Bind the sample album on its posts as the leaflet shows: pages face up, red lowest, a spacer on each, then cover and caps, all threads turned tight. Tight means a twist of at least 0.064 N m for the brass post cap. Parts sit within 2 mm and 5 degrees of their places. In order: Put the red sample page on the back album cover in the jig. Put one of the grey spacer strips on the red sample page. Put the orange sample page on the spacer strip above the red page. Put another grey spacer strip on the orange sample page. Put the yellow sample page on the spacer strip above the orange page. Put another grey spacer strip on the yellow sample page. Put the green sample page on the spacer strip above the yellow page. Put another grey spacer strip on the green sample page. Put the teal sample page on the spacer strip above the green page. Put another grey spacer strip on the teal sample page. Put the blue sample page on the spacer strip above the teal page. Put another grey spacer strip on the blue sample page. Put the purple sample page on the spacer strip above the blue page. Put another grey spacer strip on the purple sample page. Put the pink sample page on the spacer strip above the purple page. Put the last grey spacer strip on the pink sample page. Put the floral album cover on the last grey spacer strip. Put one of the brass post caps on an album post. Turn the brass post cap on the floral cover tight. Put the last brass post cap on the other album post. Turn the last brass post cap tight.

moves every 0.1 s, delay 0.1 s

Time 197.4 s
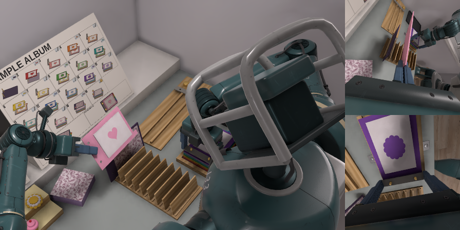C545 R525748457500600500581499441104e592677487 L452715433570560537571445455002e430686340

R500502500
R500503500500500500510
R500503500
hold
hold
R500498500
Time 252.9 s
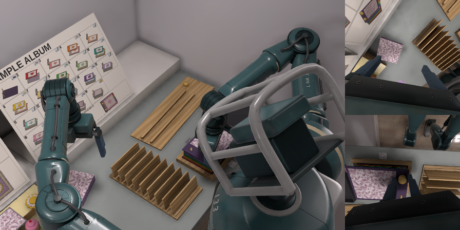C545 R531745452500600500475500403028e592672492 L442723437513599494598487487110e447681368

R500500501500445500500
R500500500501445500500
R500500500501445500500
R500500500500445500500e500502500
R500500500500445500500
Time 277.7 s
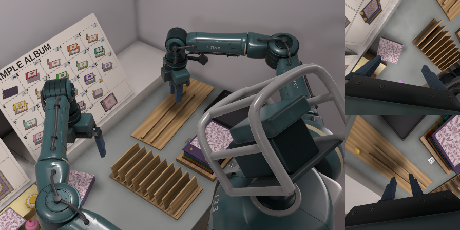C545 R506736512501600499540499408034e580677494 L442723437513599494598487487110e447681368

R503508551501484500500
R509510550501485500500e487507499
R515512548501486501500
R519514546501488501500
R519519543501489500500
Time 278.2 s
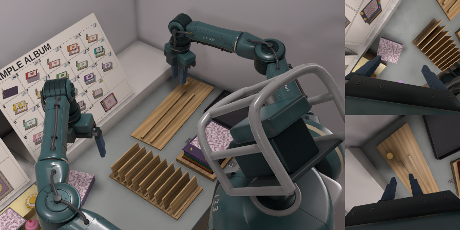C545 R511741538500600499563499423034e572682494 L442723437513599494598487487110e447681368

R515521533501491500500
R508521519501494500500
R503515509
R501507503
R500501501
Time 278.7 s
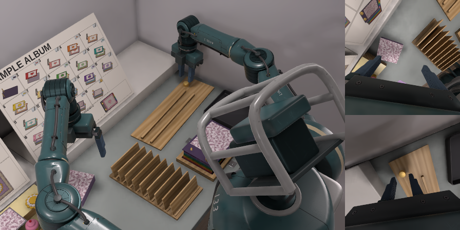C545 R517750550500600500572500430034e566690494 L442723437513599494598487488110e447681368

hold
hold
hold
R500508500
R500515501
R501518501
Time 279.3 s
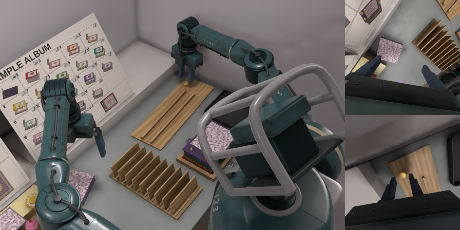C545 R517753550500600500572500430034e566692494 L442723437513599494598487488110e447681368

R500516500
R500510500
hold
hold
R500500500500500500482
hold
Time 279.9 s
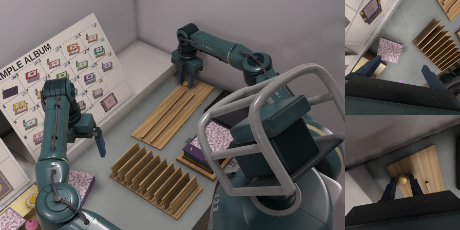C545 R517758550500600500572500430034e565694494 L442723437513599494598487487110e447681368

hold
hold
hold
hold
R500500500500500500494
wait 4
R500489499
R500477498
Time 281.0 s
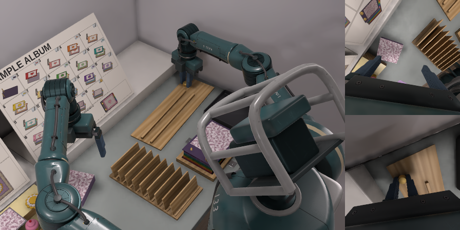C545 R517757550500600500572500430020e566693494 L442723437513599494598487488110e447681368

R499467489500499500500
R497467476500498500500
R496476463500498500500
R495488453499497500500
R493494449499497500500e524488500
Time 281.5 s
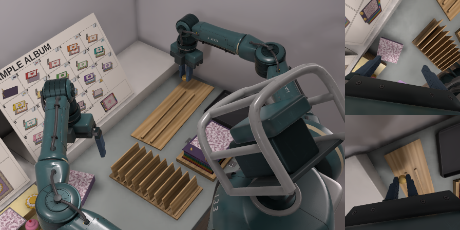C545 R515743539500600501574500432020e578684495 L442723437513599494598487487110e447681368

R493495448499497500500
R494495448499496500500
R494495448499496500500
R495495448500495500500
R497496448500494500500
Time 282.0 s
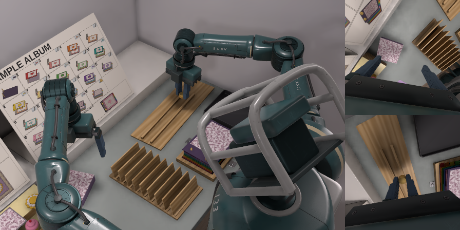C545 R512740511500600501578501437020e586680495 L442723437513599494598487488110e447681368

R500497447499492500500
R503497448499490499500e504494499
R507498449499488499500e502492498
R510499449499487500500
R513500450499486500500
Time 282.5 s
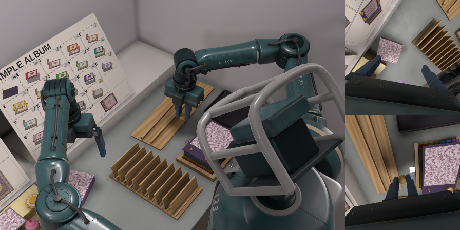C545 R513739486500600501587500450020e587677494 L442723437513599494598487487110e447681368

R514500454500485500500
R511502464500488500500
R507503476499492499500
R503503488499496499500
hold
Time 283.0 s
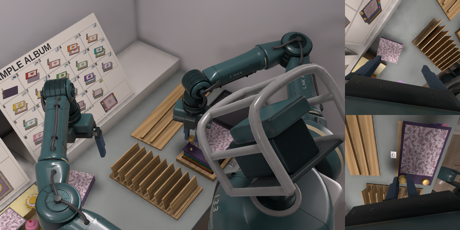C545 R518739465500600501596500471020e588677494 L442723437513599494598487488110e447681368

hold
R500500500
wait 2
R498506496
R497512492
R498514494
